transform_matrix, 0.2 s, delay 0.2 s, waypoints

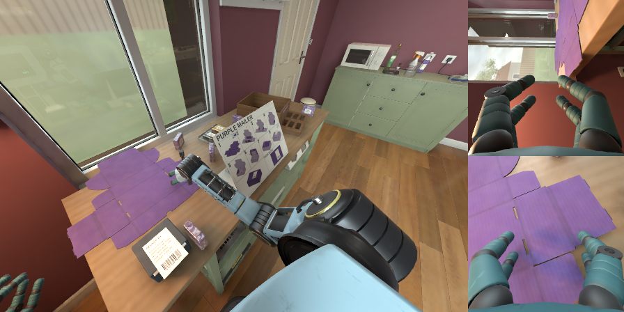R 619 -218 849, 63 -7 -77, -24 -96 -11, 94, tips 19 -56 131, 19 55 131, -19 67 128, -19 -55 131. L 531 271 900, 79 -62 0, 0 0 -100, 33, tips 19 25 131, 19 -24 131, -19 -24 131, -19 25 131. Base. Head -43 41. Camera 113 -57 1391, 55 -51 -66, -68 -73 0
right matrix: 0.738 -0.244 0.629 0.619 -0.255 -0.964 -0.074 -0.218 0.624 -0.106 -0.774 0.849; gripper: 0.094; thumb: 0.019 -0.056 0.131; index: 0.019 0.055 0.131; middle: -0.019 0.067 0.128; ring: -0.019 -0.055 0.131
left matrix: -0.618 -0.001 0.786 0.531 -0.786 -0.003 -0.618 0.271 0.003 -1.000 0.001 0.900; gripper: 0.033; thumb: 0.019 0.025 0.131; index: 0.019 -0.024 0.131; middle: -0.019 -0.024 0.131; ring: -0.019 0.025 0.131
base: 0.000 0.000 0.000
head: -0.752 0.720

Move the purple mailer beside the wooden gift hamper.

right matrix: 0.788 -0.204 0.581 0.601 -0.236 -0.972 -0.022 -0.170 0.568 -0.120 -0.814 0.846; index: 0.019 0.056 0.130; middle: -0.019 0.050 0.132; ring: -0.019 -0.056 0.131
left matrix: -0.618 -0.002 0.786 0.532 -0.786 -0.003 -0.618 0.271 0.004 -1.000 0.000 0.900; gripper: 0.032; thumb: 0.019 0.025 0.130; ring: -0.019 0.024 0.131
base: 0.000 0.000 0.001
head: -0.750 0.720
